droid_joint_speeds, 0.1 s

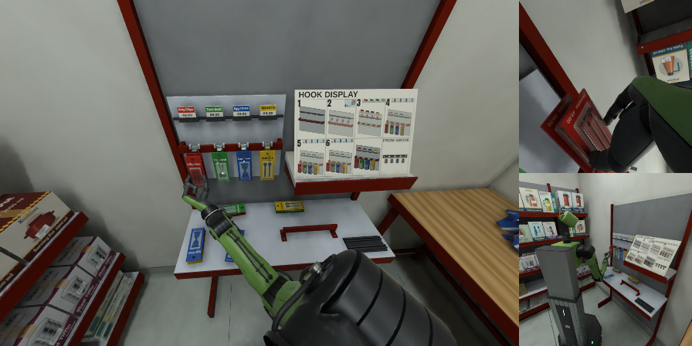R joints 13 7 86 16 -104, 660 -249 297, 64 -54 55, 65 76 0, 25, tips 15 19 124, 15 73 126, 7 45 62, -10 43 56. Torso joints 744. Base. Head -44 38. Camera 112 -61 732, 56 -55 -62, -70 -71 0

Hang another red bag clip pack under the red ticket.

[0.01, 0.03, -0.03, 0.02, 0.03, 0.89, -0.010, -0.050, 0.010, -0.010, 0.050, 0.020, 0.000, 0.000, 0.000, 0.000, 0.000, 0.000, 0.000, 0.000, 0.000, 0.00, 0.00, 0.00]
